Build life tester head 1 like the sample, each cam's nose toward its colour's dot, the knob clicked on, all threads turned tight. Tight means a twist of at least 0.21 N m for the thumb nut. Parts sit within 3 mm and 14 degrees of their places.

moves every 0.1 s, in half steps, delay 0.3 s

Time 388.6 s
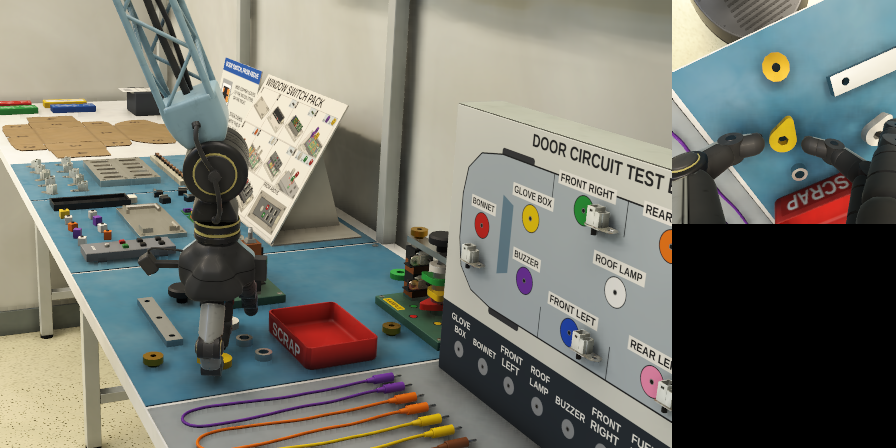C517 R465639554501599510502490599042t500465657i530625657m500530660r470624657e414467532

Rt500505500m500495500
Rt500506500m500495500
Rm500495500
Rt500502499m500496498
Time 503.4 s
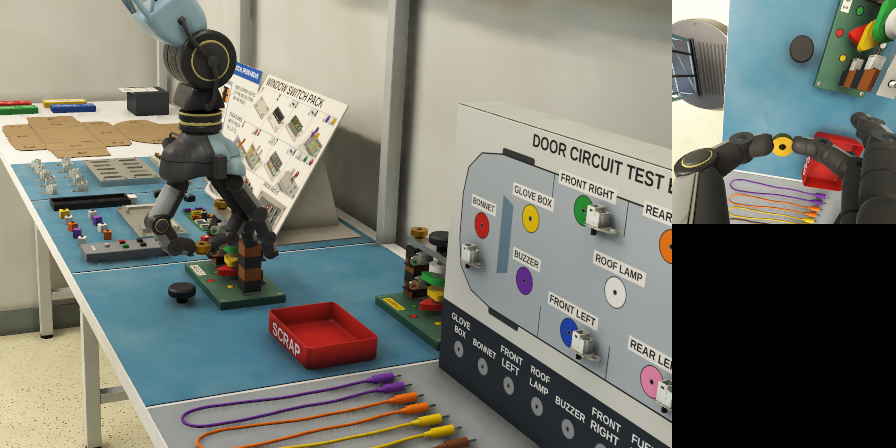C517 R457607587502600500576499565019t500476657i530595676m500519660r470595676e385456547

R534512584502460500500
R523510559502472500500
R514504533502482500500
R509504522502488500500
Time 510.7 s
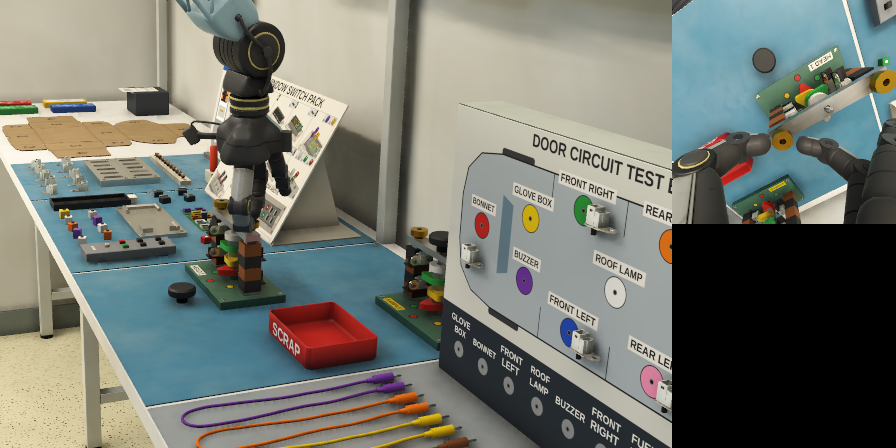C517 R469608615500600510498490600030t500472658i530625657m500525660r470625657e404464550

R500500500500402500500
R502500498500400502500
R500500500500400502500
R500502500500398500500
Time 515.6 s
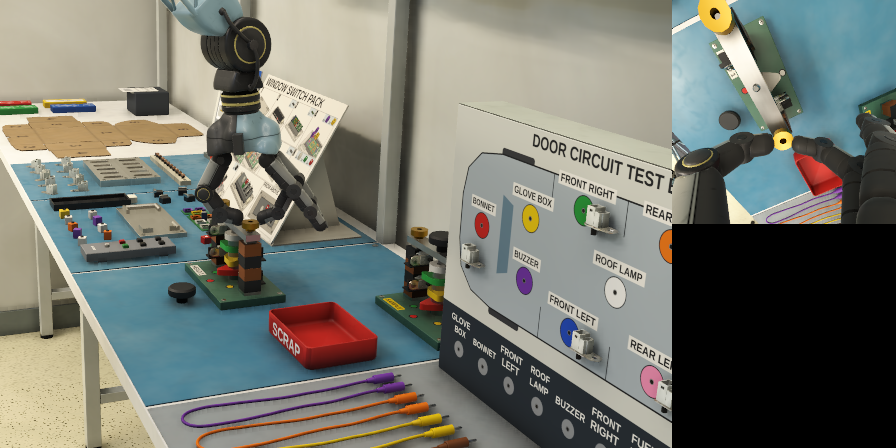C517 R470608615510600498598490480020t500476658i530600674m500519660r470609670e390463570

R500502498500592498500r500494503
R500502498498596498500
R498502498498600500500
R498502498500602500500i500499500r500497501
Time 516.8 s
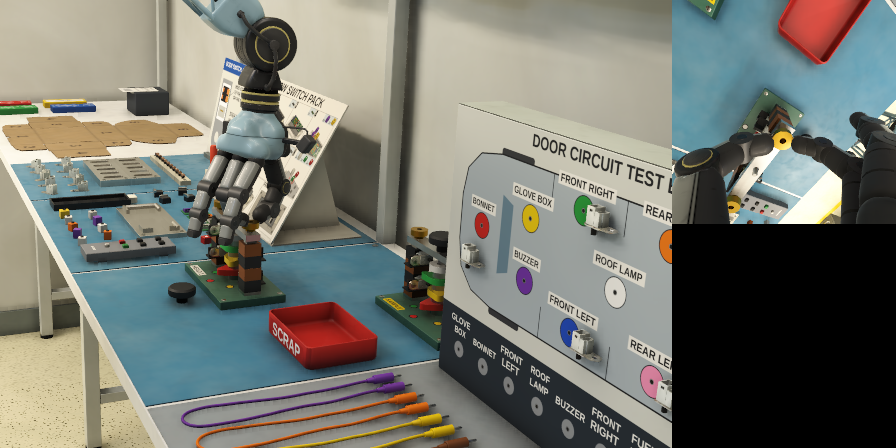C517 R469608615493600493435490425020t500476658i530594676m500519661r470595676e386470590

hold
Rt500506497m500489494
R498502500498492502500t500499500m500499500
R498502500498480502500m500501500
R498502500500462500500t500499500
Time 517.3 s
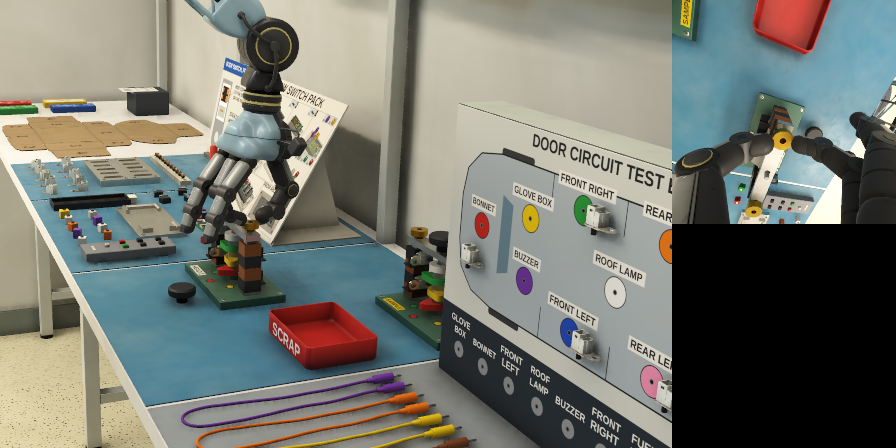C517 R469608615493600494426491434020t500476658i530594676m500519661r470595676e385471590

R500502498502432500500t500499500m500502500
R502502498500406500500t500498500i500502499m500503500r500502499
R502500500500394500500t500497500i500504498m500504500r500504498
R500498500500394500500t500497500
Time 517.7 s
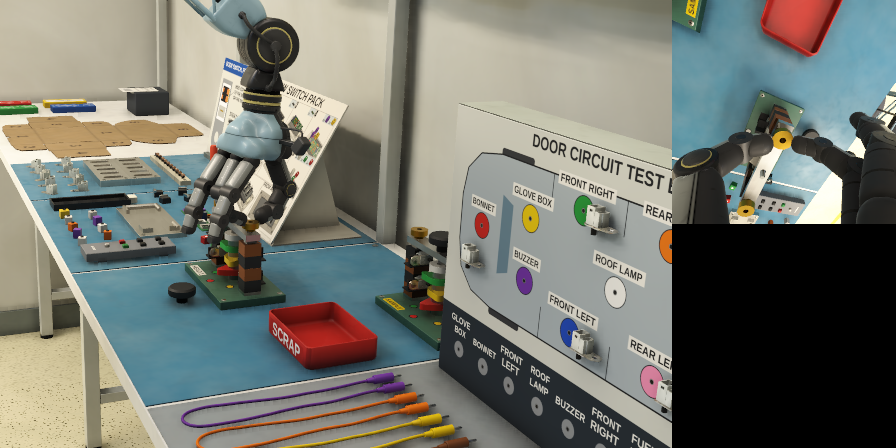C517 R469608615494599492440490421021t500475658i530594676m500519660r470595676e386470589

R500498500502396500500t500498500i500507497r500507496
R500500500502398500500t500501500i500517491r500515492
R500500500500402500500i500516491r500516490
R500500498500406500500i500515490r500515490
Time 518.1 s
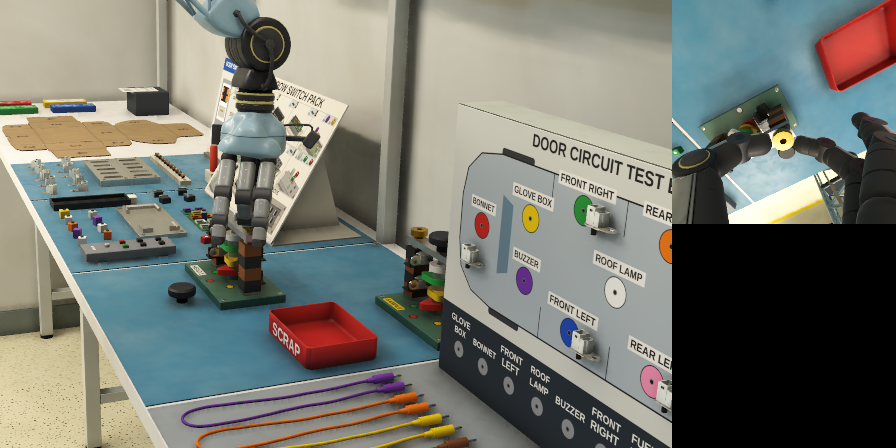C517 R469608615501599490511490401027t500472658i530597674m500523661r470598675e387467582

R500500500500408500500i500513491r500514490
R500500500500408500500t500501500i500510492r500511492
R500500500502410500500i500507494r500507494
R500498500502412502500
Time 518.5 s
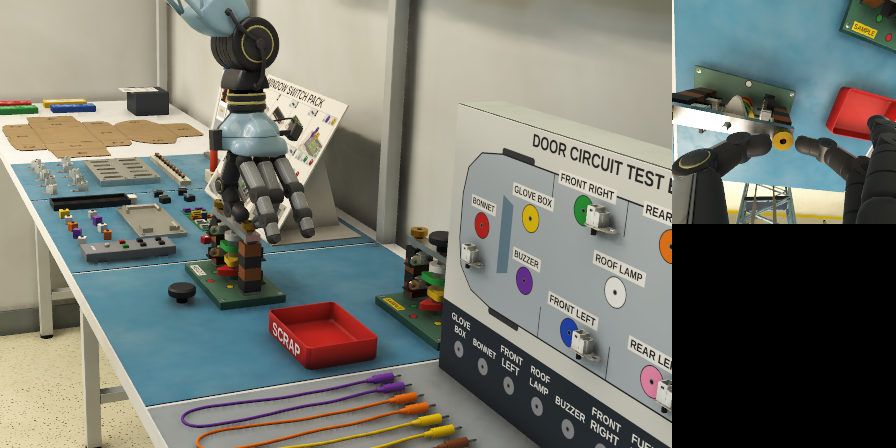C517 R470608615507599493573490432027t500473658i530615665m500524661r470615665e389464575

R500500498500414502500i500505496r500502498
R500500500500416500500i500505496r500505496
R500500502502418500500r500505496
R500498500502418500500i500504497r500504496
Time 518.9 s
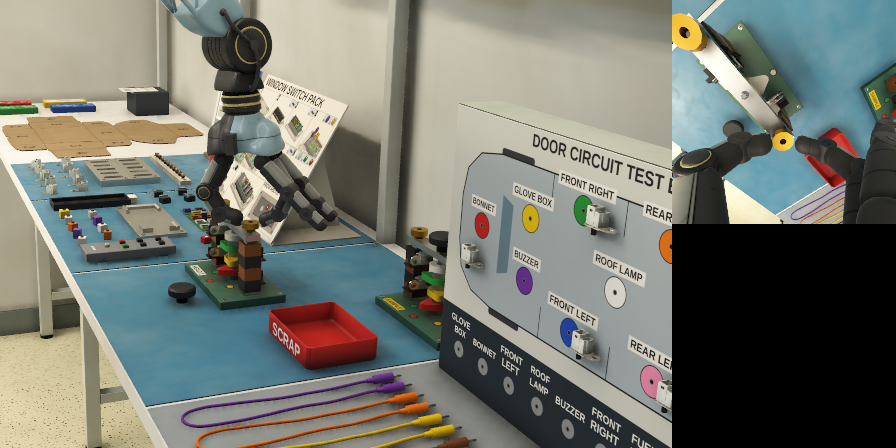C517 R470608615510600499599490491026t500474658i530619662m500524661r470620661e391462567

R500500500500418502500r500501499
R500500500500418502500i500501499r500501499
R500500500500418500500r500503497
R500500500502418500500r500503497
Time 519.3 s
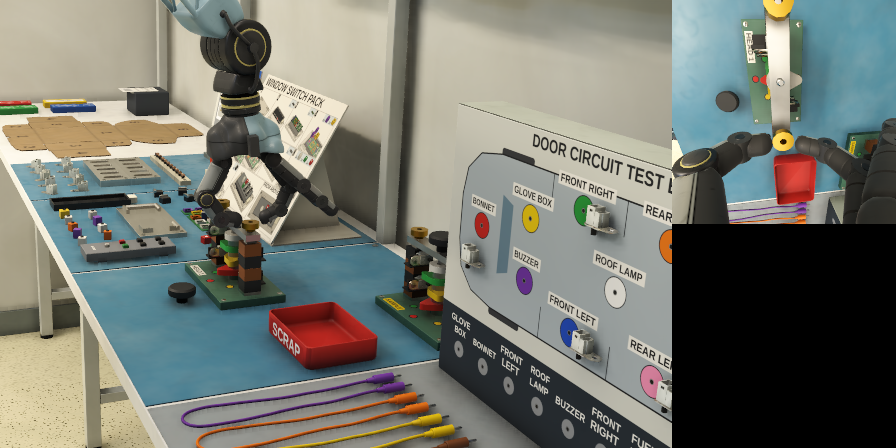C517 R470608615509599505587490549026t500474658i530624657m500524661r470623658e395462561

R500500500502418502500
R500500500500418502500i500502498
R500500500500416500500
R498500500500414500500
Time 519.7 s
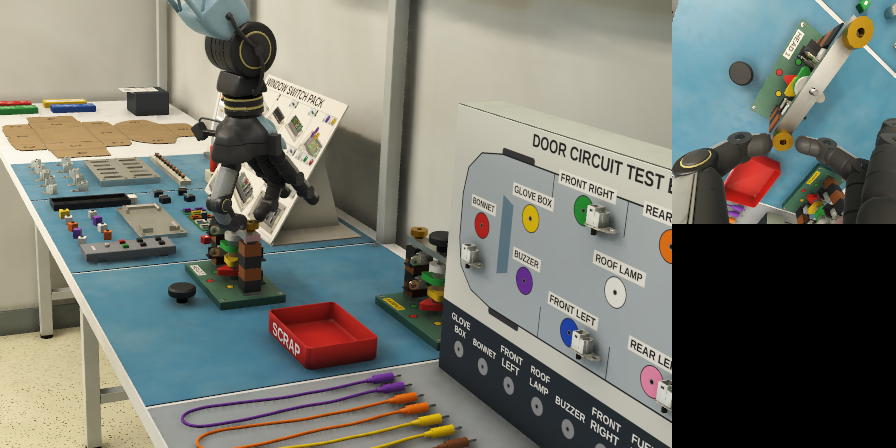C517 R469608616506599508551490586026t500474658i530623658m500524661r470623659e398462556

R500502498500412502500
R502502500502410502500
R500500500502406502500
R500500498500402500500
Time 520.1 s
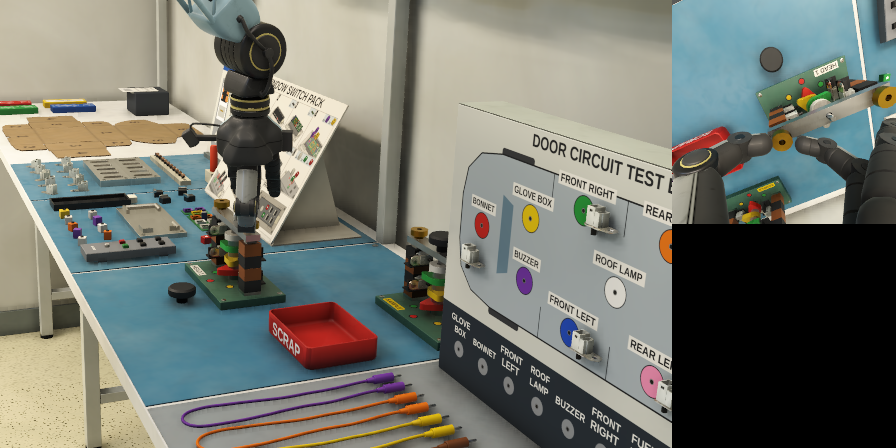C517 R469608615499600509484490598026t500474658i530623659m500524661r470622659e406464549

R500500500500400500500
R500500500500400500500
R500500500500398500500
R500500500500394502500
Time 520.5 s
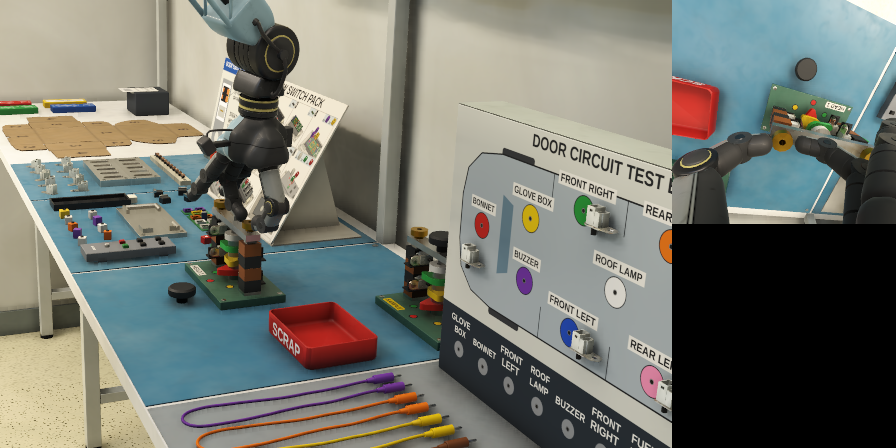C517 R469608615493600507425490565026t500474658i530623659m500524661r470622659e413468544

R500500500500394502500e539524476
R500500498500406500500
R500500498500422500500
R500500500500450500500
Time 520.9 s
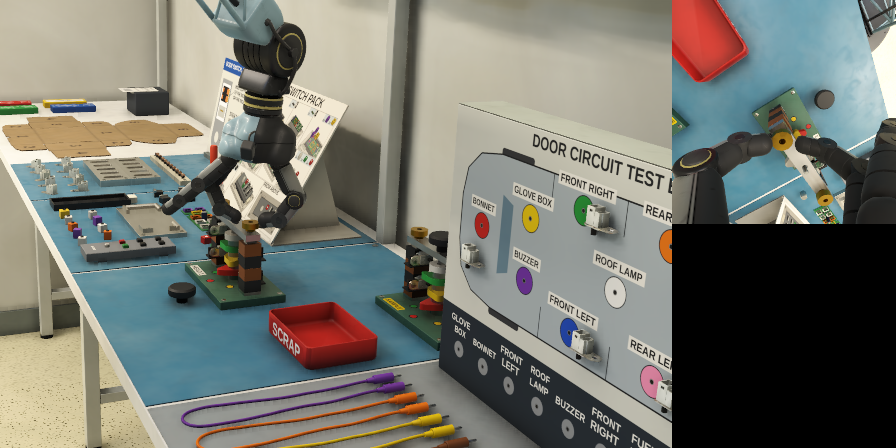C517 R469608615490599500401490495026t500474658i530623659m500524661r470622659e421472539

hold
hold
Rt500501500i500502498m500498499r500502498
Rt500504500m500495499
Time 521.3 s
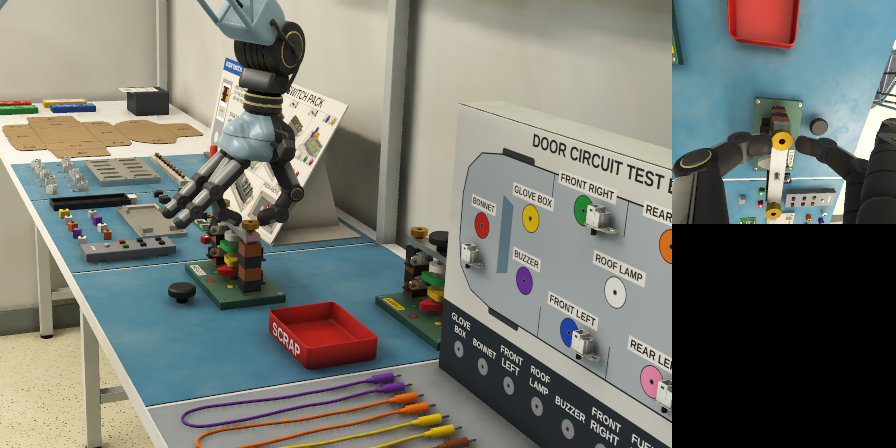C517 R469608615491599495414490449026t500474658i530623659m500524661r470622659e424474537

R500500500500504500500t500505500m500495500
Rt500499500m500495500r500503497
R498500500500504500500t500499500m500495500
R498500500500506500500t500501499i500502498m500497498r500503497
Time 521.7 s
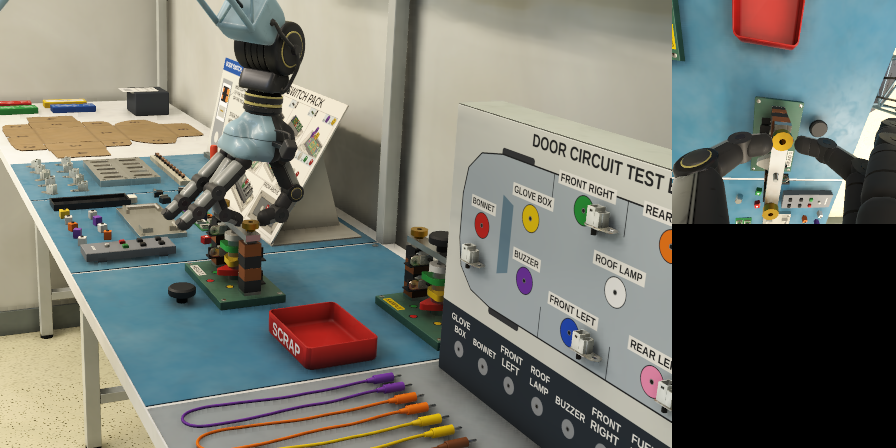C517 R469608615491599495414490450023t500475658i530622659m500521660r470622660e424474537

R500500500500512500500t500504499i500500499m500496498r500501499
R500500500500524500500t500505498i500499501m500496498r500500499
R500500500500546500500r500500499
R498502500500570500500i500501499m500495498r500500499
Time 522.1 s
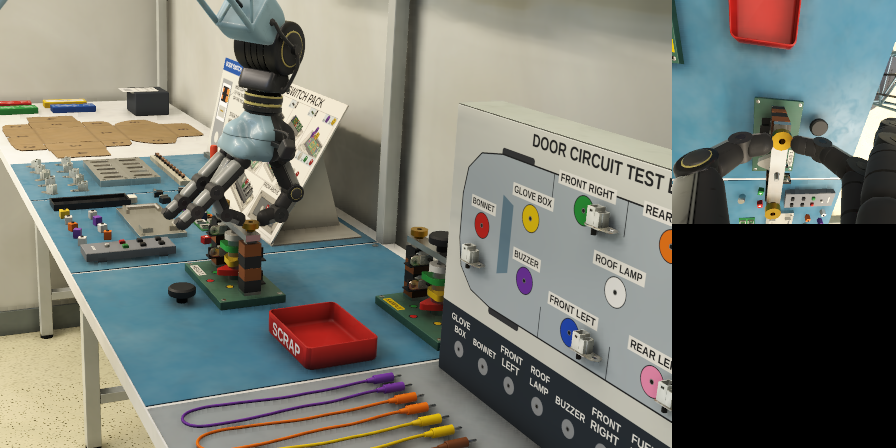C517 R469608615491599495412490454020t500475658i530622660m500518660r470621661e423474538

R500502500500588500500t500505499i500499500m500495498r500502499
R500502500500598500500i500498501m500494498r500502498
R500502500500604500500t500505498i500496503
R498502500500604500500i500494505m500492497r500500499
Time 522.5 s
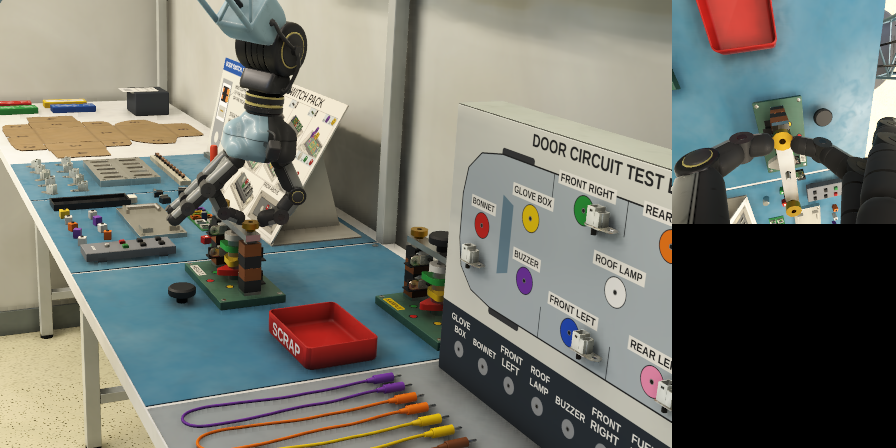C517 R469608615490599499401490491019t500476658i530620661m500518660r470615665e420471540

R498502500500602500500i500493505m500492496r500495503
R498502500498598500500t500506498m500491496r500493505
R500502500498596500500
R500502500500592500500t500507497i500497502m500489495r500495504
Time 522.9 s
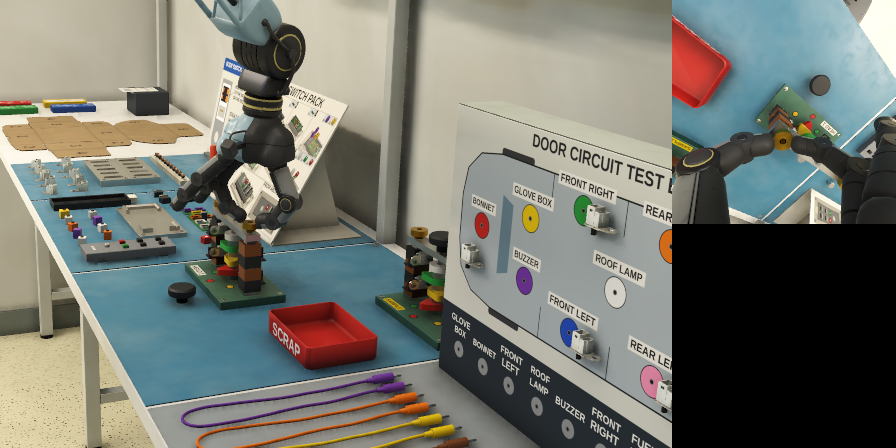C517 R469608615491599506416490553018t500477658i530616664m500518660r470617663e414468543

R500502500500592498500t500508496i500496502m500488494r500495503
R500502500500590500500
R500502500500586500500t500508496i500496502m500486493r500496502
R500502500498584500500t500509496i500497502r500497502
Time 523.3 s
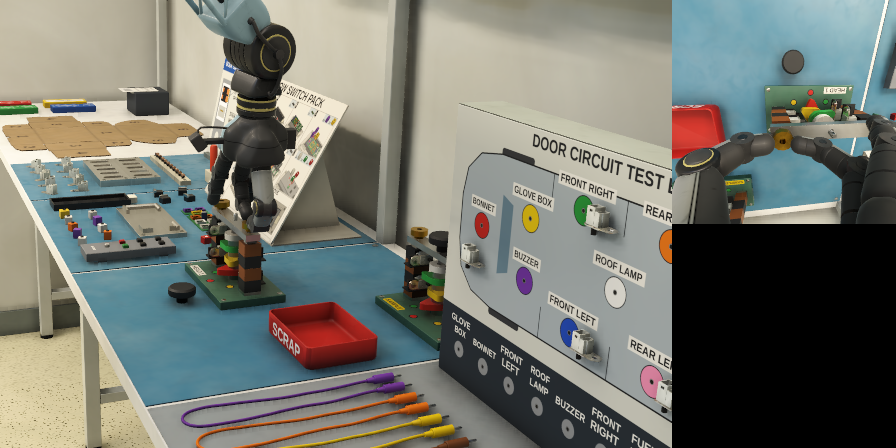C517 R469608615498599510478490597018t500477658i530610668m500518660r470610668e405464549

R500502500498582500500i500496502m500485492r500497502
R500502500500582500500t500510495i500496502m500484492r500496502
R500502500500582498500
R500502500498582500500t500511495i500497502m500483491r500496502
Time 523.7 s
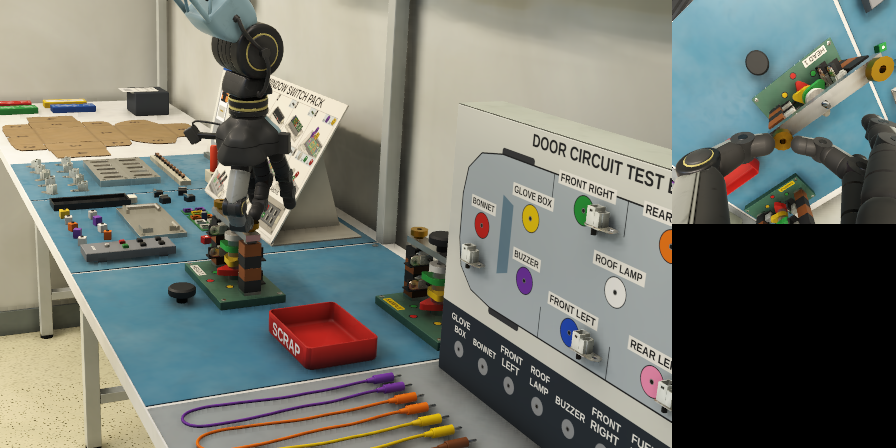C517 R469608615504600509540490591018t500477658i530605671m500518660r470605671e399462555

R500502500498580500500
R500502500500580500500t500512494i500496502m500481490r500496502
R500502500500582498500i500496502r500496502
R500502498500584500500i500496502m500480489r500496502
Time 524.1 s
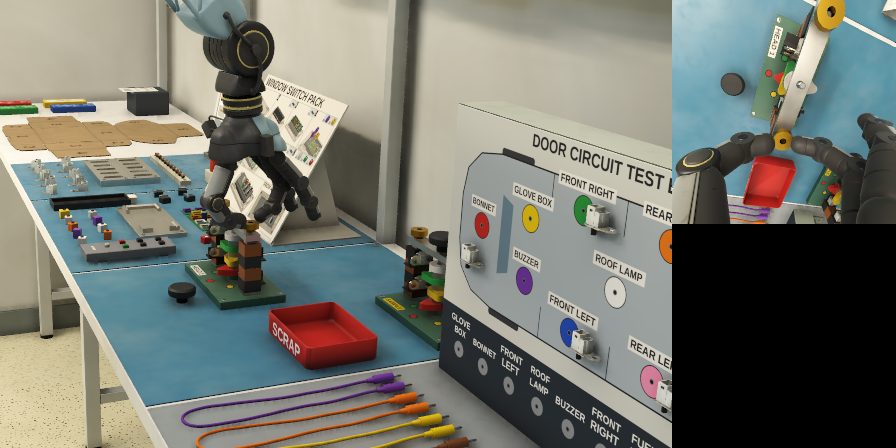C517 R470608615508600505584490553018t500477658i530601673m500518660r470601673e394462561

R500502498498586500500
R500502498498588500500i500497501r500497501
R500502498498588500500
R500502498500588500500
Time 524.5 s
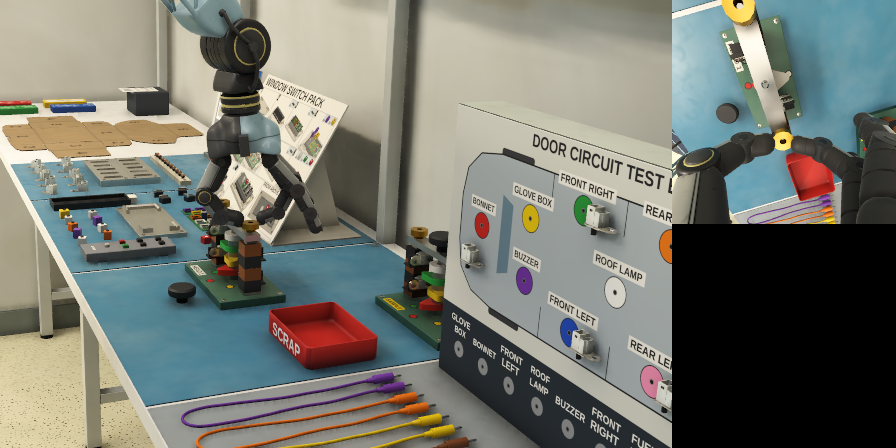C517 R470608615510600500599490496018t500477658i530597675m500518660r470597675e391462568

R500502498500590500500
R500502498498594500500
R498502498498596500500
R498502498498600498500
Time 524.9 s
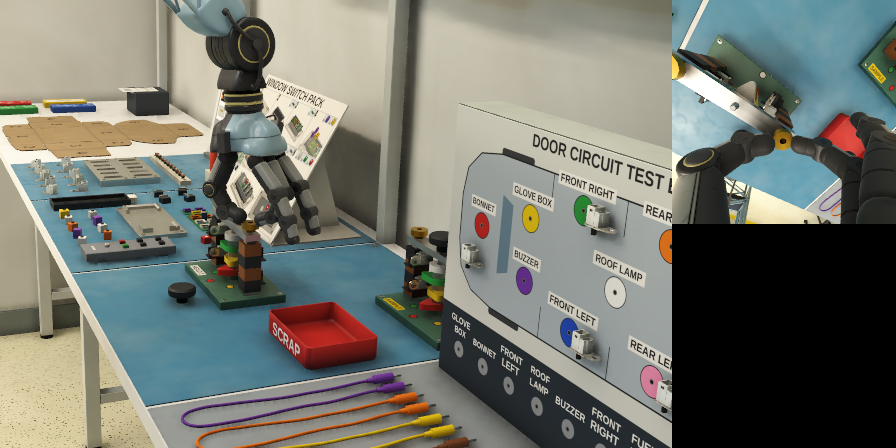C517 R470608615507600494577490437018t500477658i530595676m500518660r470595676e388464576

R498502498500602500500
R498502498500604500500
R498502498500606500500
R498502500498604500500
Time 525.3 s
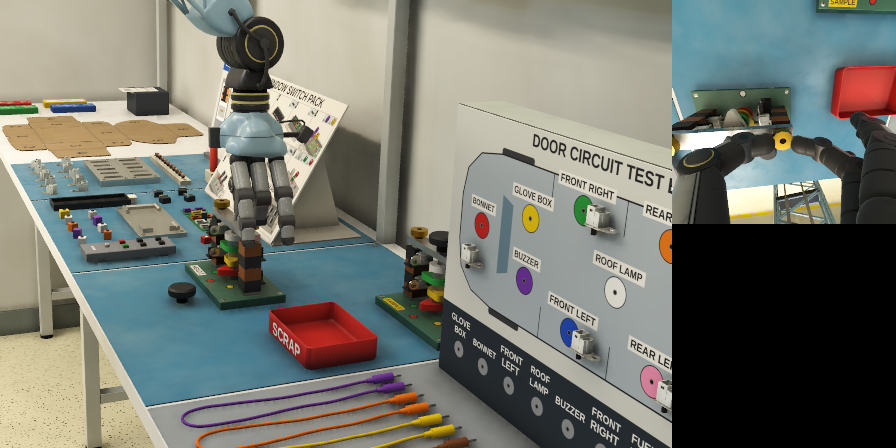C517 R469608615503599490527490404018t500477658i530595676m500518660r470595676e387467582

R498502500498592500500
R498502500498572500500
R498502500500542500500
hold
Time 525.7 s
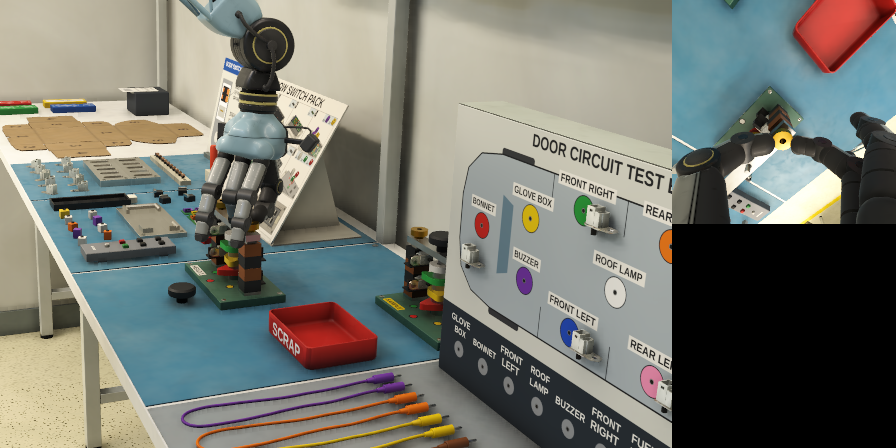C517 R469608615494600492446490417018t500477658i530595676m500518660r470595676e385470590

hold
hold
R498502500500496500500t500506497m500490495
R498502500500492500500t500499500m500499500
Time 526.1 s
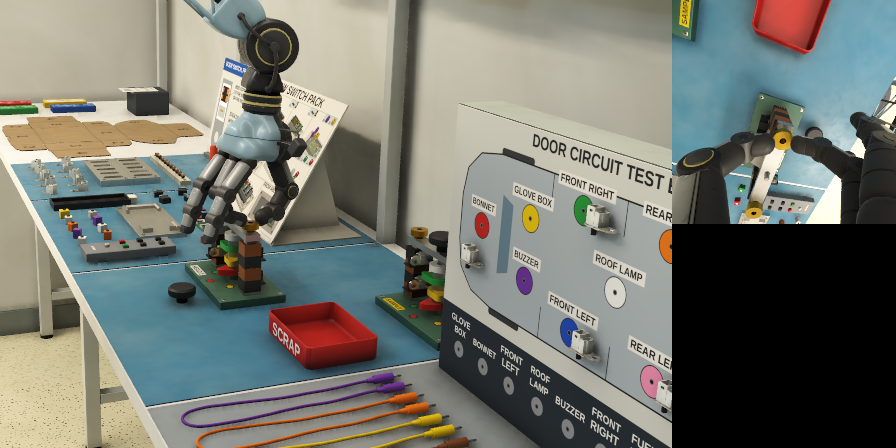C517 R469608615493600494426490434018t500477658i530595676m500518660r470595676e385471591

R498502500500480502500m500501500
R500502500500462502500t500499500
R500502500500432500500t500499500m500502500
R500502498500406500500t500498500i500502499m500502500r500502499
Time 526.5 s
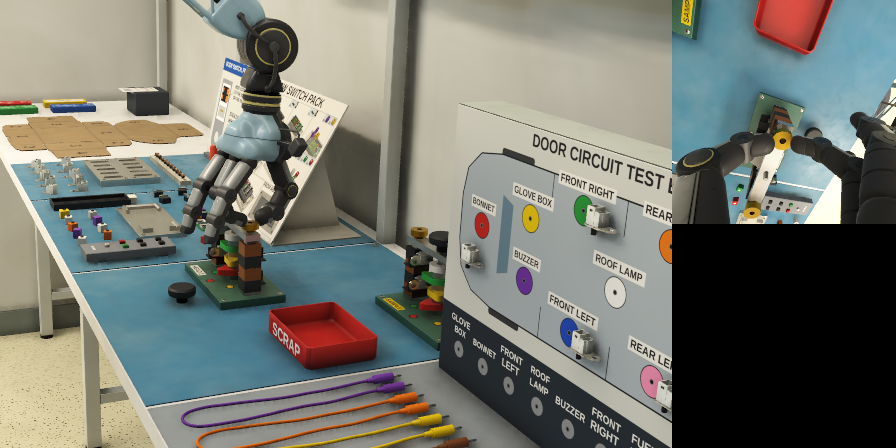C517 R469608615493600493430490430019t500476658i530595676m500518660r470595676e385471591

R500502498500394500500t500496500m500505500
R500502500500394500500t500495500m500505500
R500500500500396500500
R500498500502398500500t500499500i500511495r500511495
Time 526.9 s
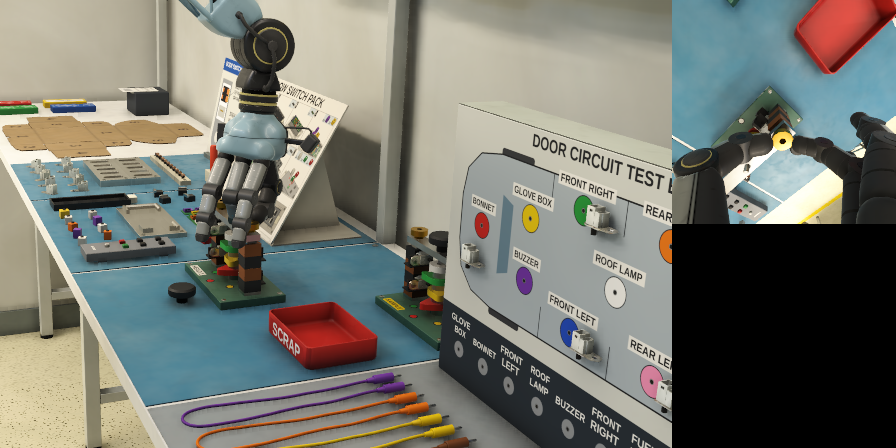C517 R469609615498599490482490402023t500474658i530596675m500521660r470596675e387469586

R500498500502400500500t500502500i500519490m500500499r500519489
R500500498500404500500t500503500i500517490m500499500
R500500500500408500500i500516489r500516489
R500500502500410500500i500512491r500511492
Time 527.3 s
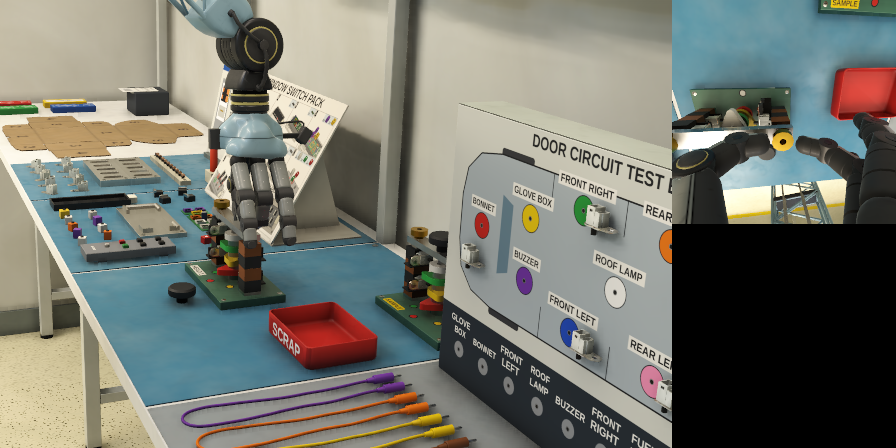C517 R469609615505599491553490416030t500471658i530605671m500524660r470605671e388466579

R500500500502410500500t500501500i500509493r500508494
R500498500502412502500i500505496r500506495
R500500500500414502500i500502498
R500500500500416500500
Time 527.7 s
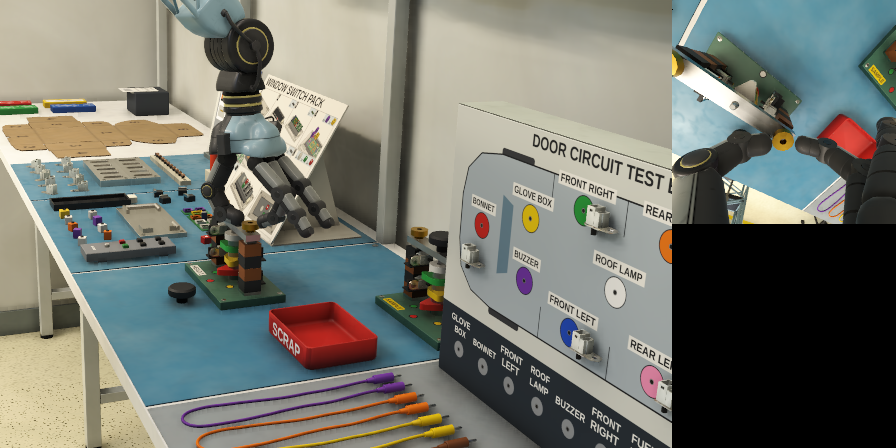C517 R470609615510599496594489467027t500474658i530622659m500524660r470621660e389463571

R500500500502418500500
R500498498502420500500i500503497
R500500500500418500500
R500500502500418500500i500504496
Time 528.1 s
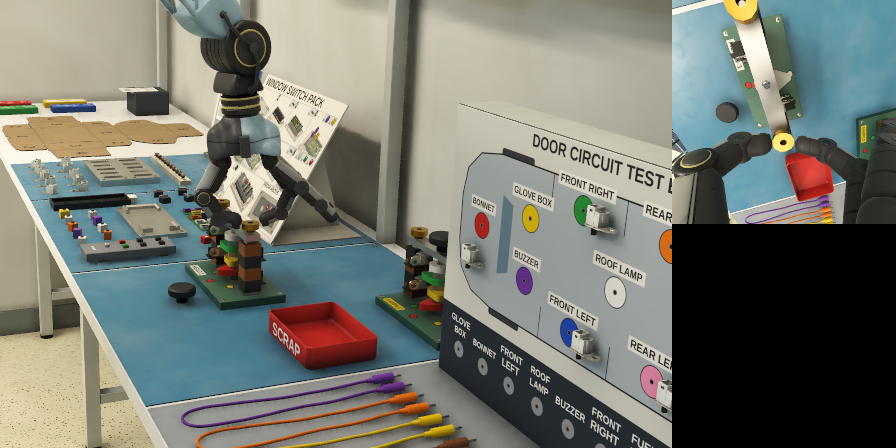C517 R470609615510599502595490528026t500474658i530622660m500524660r470624657e393462564

R500500500500418502500
R500500498500418502500
R500500500502418502500i500504496
R500500500502416502500
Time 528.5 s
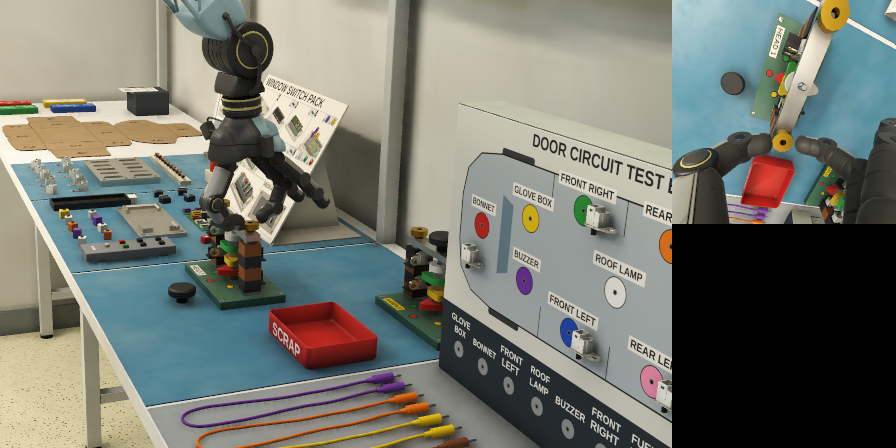C517 R469609615507599507563490577026t500474658i530622659m500524660r470624657e397462558

R500500500500416500500
R500500500500414500500
R498500500500412502500e539512468
R500500498500410502500
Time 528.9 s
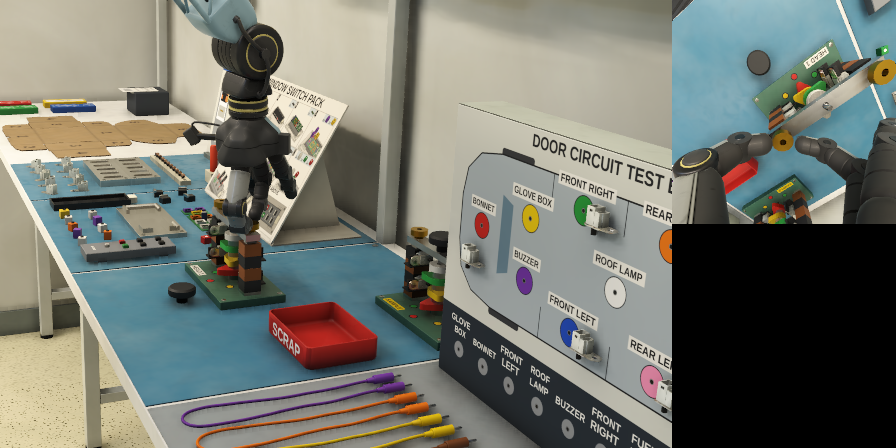C517 R469609615501600510508490599026t500474658i530622660m500524660r470624657e402463552

R502500500502406500500
R500502502502404500500
R500500500500402500500
R500500498500398502500
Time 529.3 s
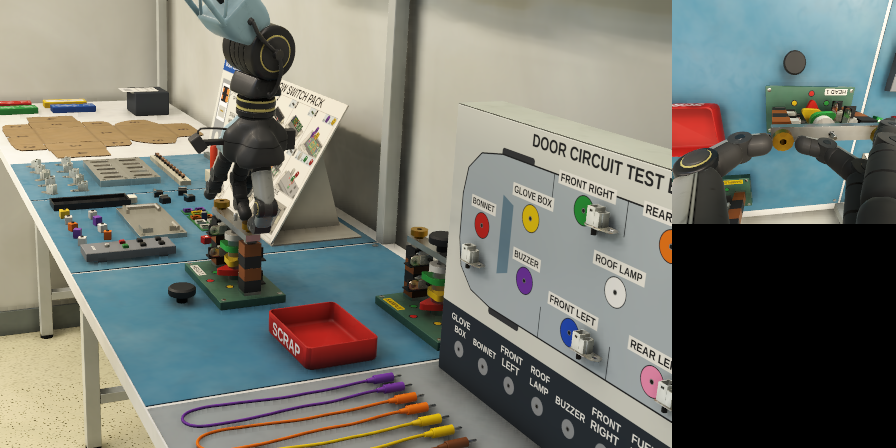C517 R469609615495600508445490583026t500474658i530622660m500524660r470624657e410466546

R498500498500396502500
R500502498500396500500
R500500502500394500500
R500500500500404500500
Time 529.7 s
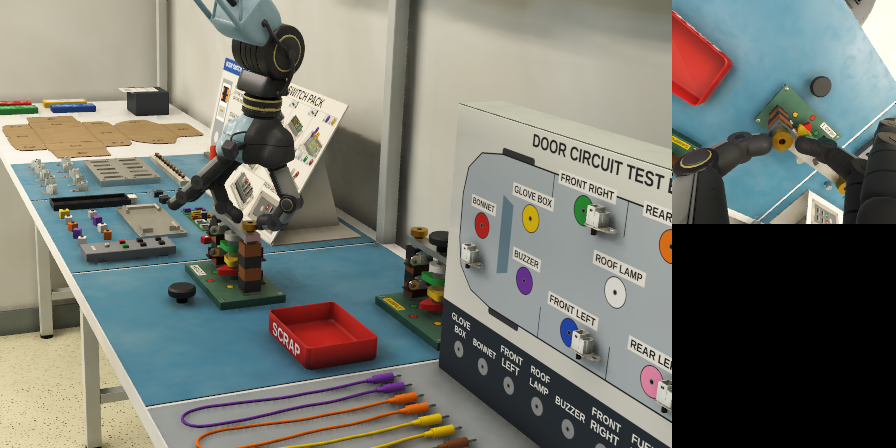C517 R469609615490599503404490524026t500474658i530622660m500524660r470624657e418470541

R500500500500422500500
R500500500500452500500
R500500500500480500500
hold
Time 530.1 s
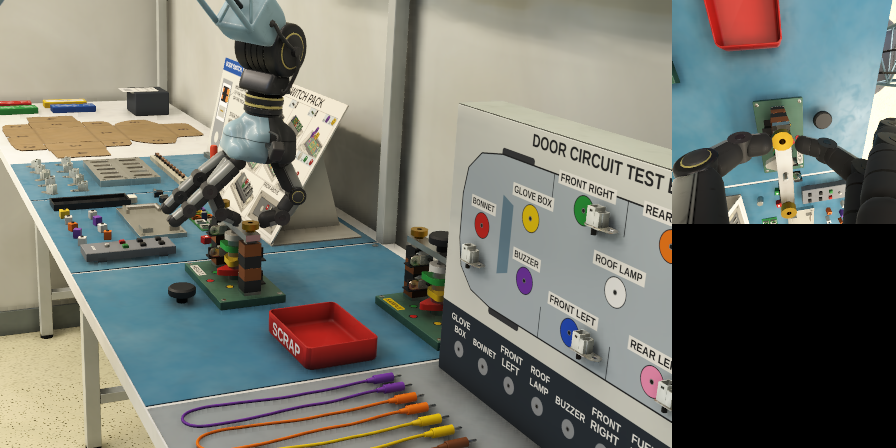C517 R469609615491600496410490458026t500474658i530622660m500524660r470624657e423474537

hold
Ri500503497m500499500
R498500500500504500500m500495500
hold
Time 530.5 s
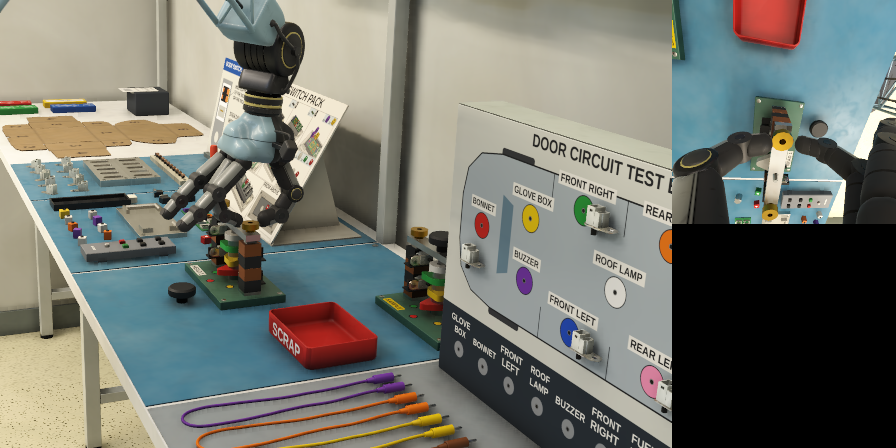C517 R469609615491600495414490449026t500474658i530622660m500524660r470624657e424474537

R500500500m500495500
R500500500500504500500m500495500
R500500500500506500500t500502499i500503497m500496498
R500500500500512500500t500503498i500501499m500495497r500496503
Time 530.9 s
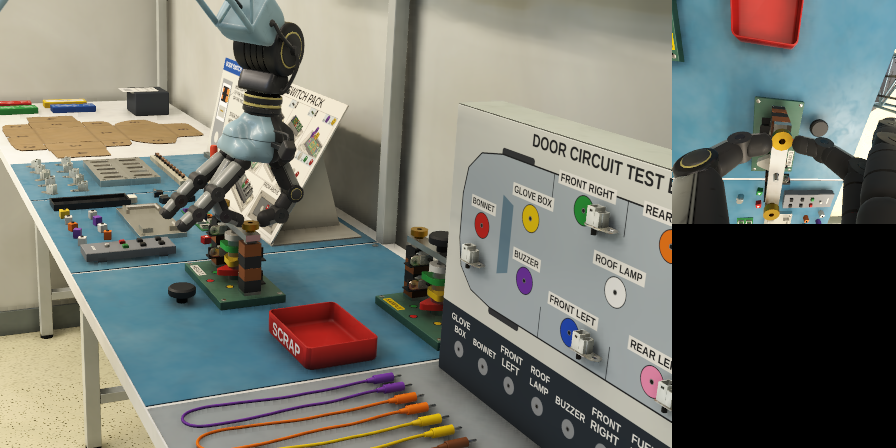C517 R469609615491600496413490451023t500474658i530621660m500520661r470624657e424474537

R500502500500524500500t500505498m500494497r500494505
R500500500500548500500i500500499r500494505
R500500500500570500500t500504499i500501499r500496504
R500502500500588500500i500501499m500495498r500496503
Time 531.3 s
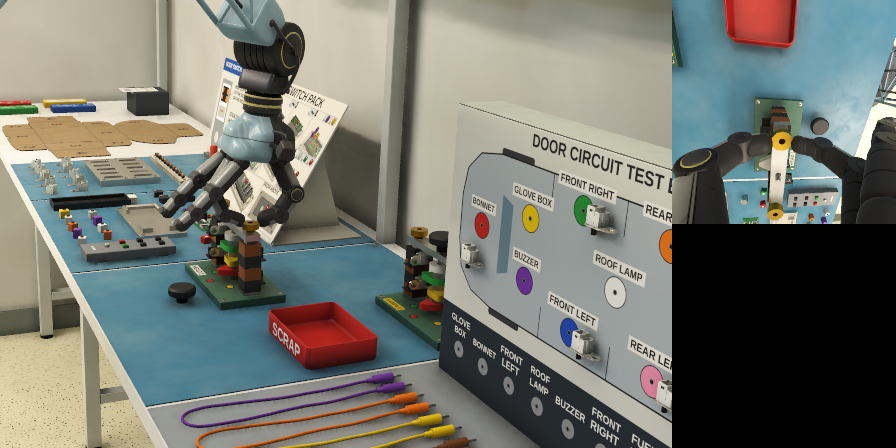C517 R469609615491600496409490460021t500474657i530619662m500518660r470621659e423473538

R500502500500598500500
R500502500500602500500
R500502500500604500500
R500502500498602500500
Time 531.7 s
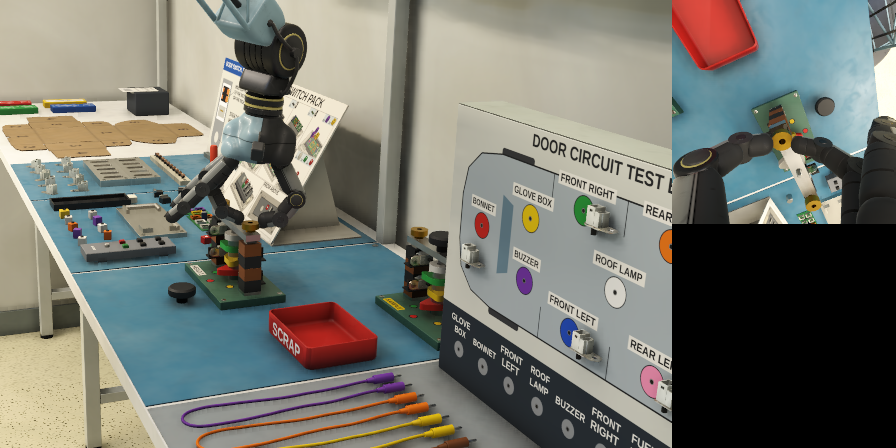C517 R469608615490599502402490518020t500475658i530616664m500519660r470616664e418470541

R500502500498598500500
R500502500500596500500
R500502500500594500500
R500502500500592500500
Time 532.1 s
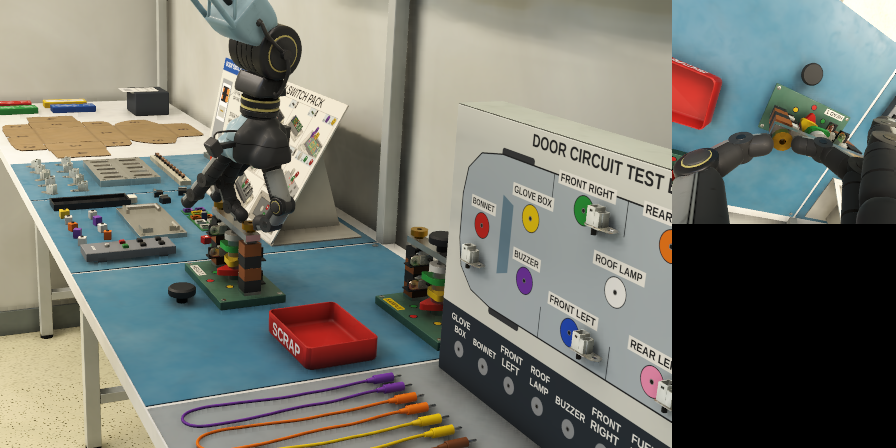C517 R469609615494600508440490579020t500475658i530616664m500519660r470616664e411466545

R502502500500588500500
R502502500500586498500
R500502500498584498500
R498502500498582500500t500503499i500502498m500493497r500498501
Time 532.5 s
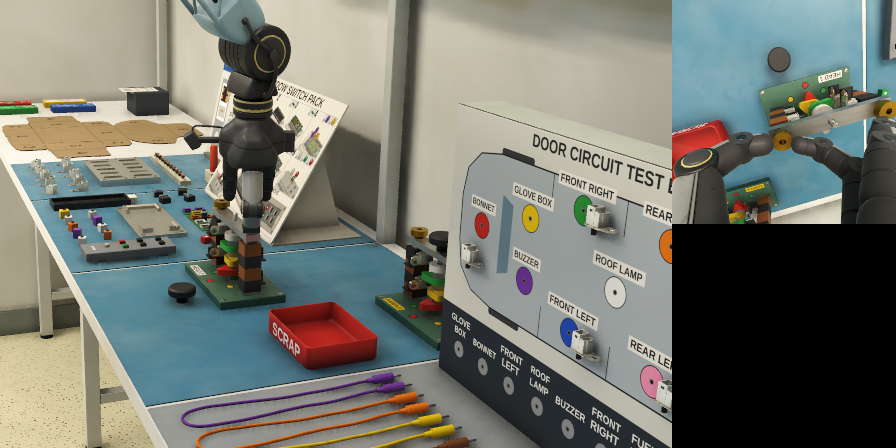C517 R469609615500599511502489599020t500475658i530616664m500519660r470616664e404463551

R500502500500582500500t500504499i500502499m500492497r500497502
R502502498500582500500t500502499m500494498
R500502498500580500500r500500501
R500502498498580500500i500502498r500501500
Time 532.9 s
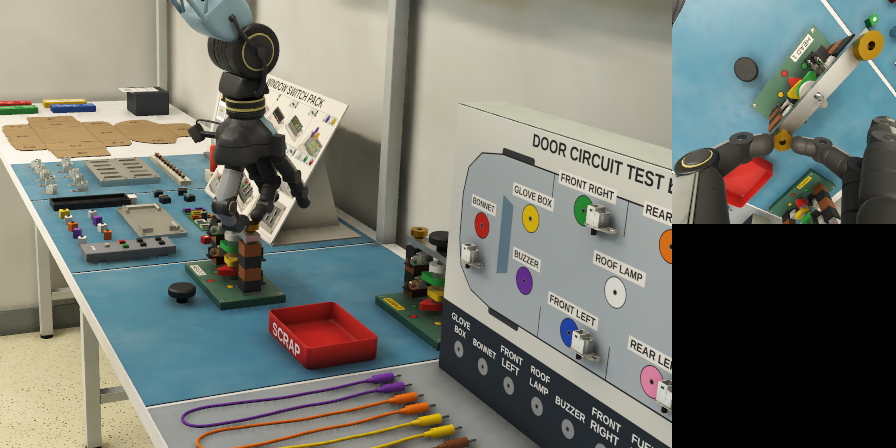C517 R469609616506599508559490580019t500476657i530615665m500518660r470614665e398462557

R500502498498582500500i500499500
R500502498498584500500
R500502498500584498500i500498502r500501499
R500502498500584498500i500499501
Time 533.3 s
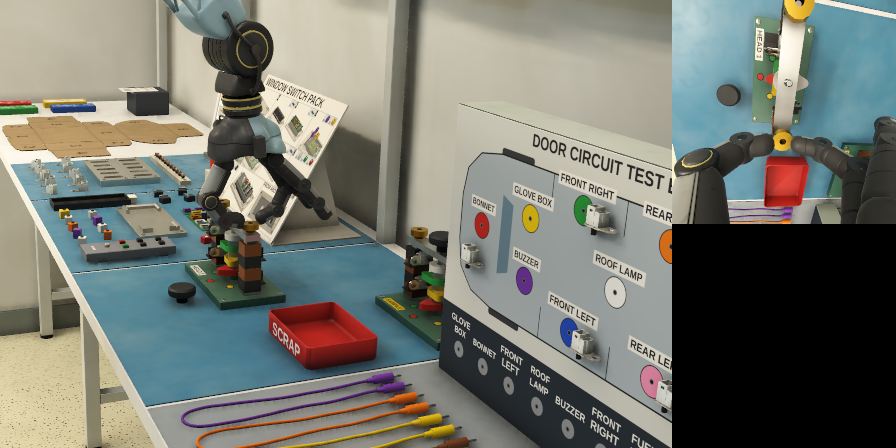C517 R470609615509600503594490534019t500476657i530617663m500518660r470614665e394462563

R498502498498586500500
R498502498498588500500t500503499m500494497r500499501
R498502498498590500500t500504499i500498501m500493497r500498502
R498502498500590500500i500497502m500492497r500497502
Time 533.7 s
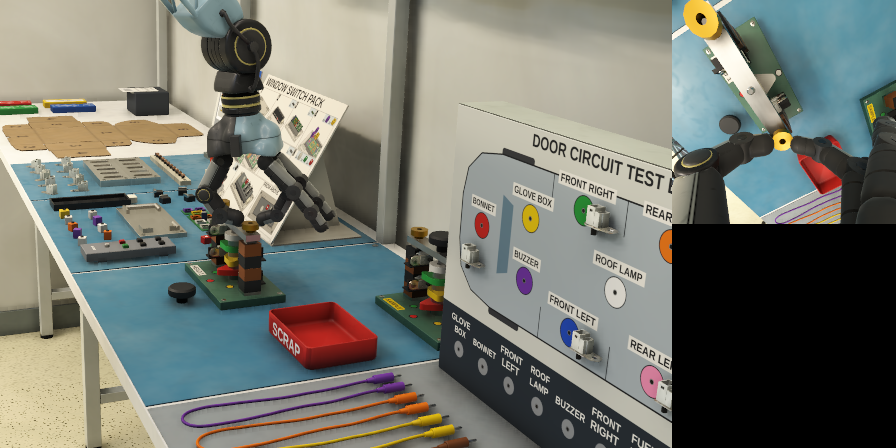C517 R470609615510599497596490473019t500476657i530615665m500518660r470615665e390463570

R498502498500592500500t500505498i500496503m500491496
R498502498500596500500i500496503m500490495
R498504500498600500500t500507498i500496503m500489495r500497502
R498504500498602500500t500507497m500488494r500496503
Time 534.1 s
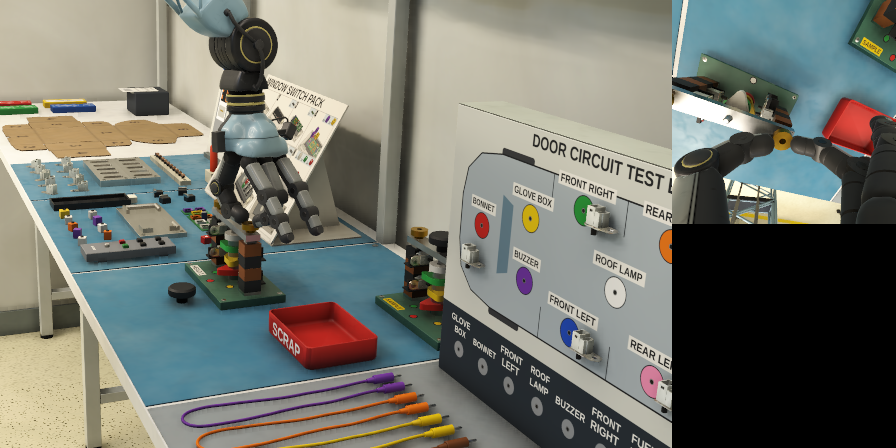C517 R470609615507600493566490425018t500476657i530613666m500518660r470613667e388464576

R498504500498604500500
R498504500500606500500t500508497i500498501m500486493r500496503
R498504500500604500500
R498502500500592500500t500509496i500497502m500485492r500498501
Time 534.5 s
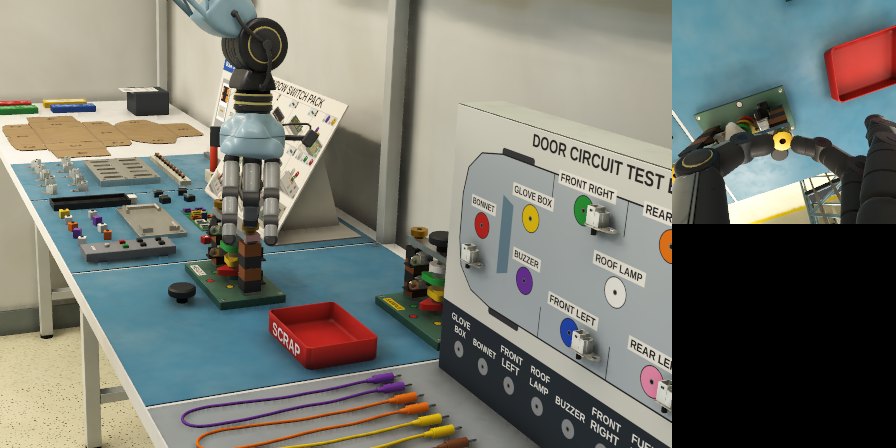C517 R469609615499599490489490401018t500476657i530609669m500518660r470609669e387468586

R498502500498572500500i500496502m500484492
R498504500498540500500
R498502500500514500500t500510496i500496502m500483491r500497501
Rt500511495i500495502m500482490r500496502
